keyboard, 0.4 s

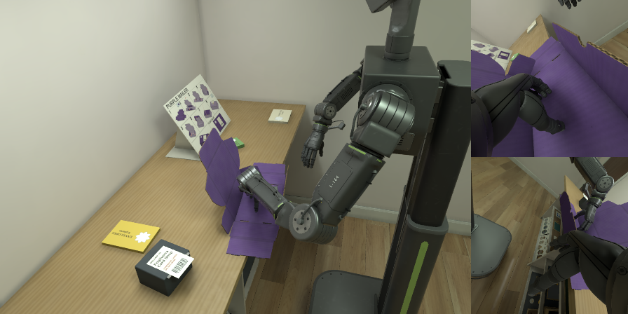R 279 770 1184, 2 100 3, -59 3 -80, 81, tips 15 -8 104, 18 89 104, 4 90 105, -11 91 102, -24 89 85. L 25 815 983, 0 100 0, -8 0 -100, 58, tips 11 -4 105, 18 -75 105, 4 -75 104, -10 -76 102, -23 -77 91. Base. Camera 1629, -4 53 85, 100 7 0

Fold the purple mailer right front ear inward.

R> a22 f13 s14 k5 e6 j5 x12 thumb 0 11 2 index 0 -6 1 middle 0 -4 0 ring 0 -6 0 little 0 -4 3
